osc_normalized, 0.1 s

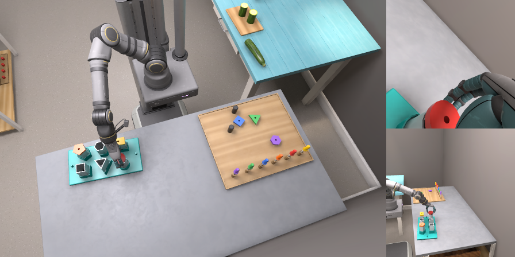R 445 -274 936, 0 0 -100, 99 -11 0, 40, tips 13 13 105, 20 65 105, 6 66 105. Base. Camera 843 -128 1988, -38 17 -91, 33 94 4

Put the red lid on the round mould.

[0.005, -0.003, -0.018, 0.000, 0.000, 0.000, 0.38, 0.000, 0.000, 0.000, 0.000, 0.000, 0.000, 0.000, 0.000, 0.000, 0.000, 0.000, 0.000]
